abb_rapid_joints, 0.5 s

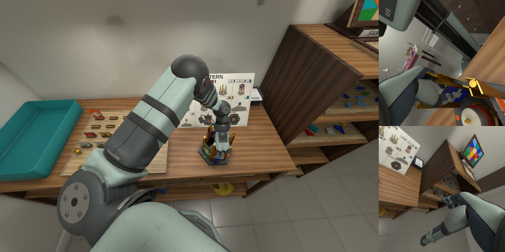R joints 169 53 58 123 79 -21 -25, 404 -253 422, 1 0 -100, 100 0 1, 81, tips 13 -10 103, 18 89 104, 3 90 105, -11 90 102. L joints 117 -4 -2 86 -49 -51 -113, 431 89 105, 4 -8 -100, 83 56 -1, 19, tips 13 -22 104, 20 -54 105, 7 -54 105, -8 -35 49. Torso joints 739. Base. Head 33 53. Camera 117 39 684, 51 33 -80, 55 -84 0
T_ROB_R: MoveAbsJ [169.2,53.0,57.8,123.3,79.0,-21.2,-24.5], vmax, fine, tool0;
T_ROB_R: g_MoveTo 80.6;
T_ROB_R: Set_thumb [12.5,-10.3,103.3];
T_ROB_R: Set_index [17.8,89.0,104.3];
T_ROB_R: Set_middle [3.3,89.6,105.3];
T_ROB_R: Set_ring [-10.6,89.9,102.2];
T_ROB_L: MoveAbsJ [117.2,-3.9,-2.4,85.8,-48.9,-51.2,-112.7], vmax, fine, tool0;
T_ROB_L: g_MoveTo 18.9;
T_ROB_L: Set_thumb [12.9,-22.2,104.1];
T_ROB_L: Set_index [19.9,-53.5,105.3];
T_ROB_L: Set_middle [6.6,-54.0,105.4];
T_ROB_L: Set_ring [-8.4,-35.5,49.4];
Set_torso [738.8];
Set_base [0.0,0.0,0.0];
Set_head [33.1,52.7];

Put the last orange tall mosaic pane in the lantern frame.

T_ROB_R: MoveAbsJ [169.1,52.8,57.8,123.3,79.0,-21.2,-24.5], vmax, fine, tool0;
T_ROB_L: MoveAbsJ [131.4,3.1,-1.4,91.3,-52.3,-59.1,-104.0], vmax, fine, tool0;
T_ROB_L: g_MoveTo 19.0;
T_ROB_L: Set_thumb [12.9,-23.3,104.1];
T_ROB_L: Set_index [19.9,-55.0,105.3];
T_ROB_L: Set_middle [6.6,-56.1,105.3];
T_ROB_L: Set_ring [-8.3,-33.9,55.6];
Set_base [0.1,0.0,0.0];
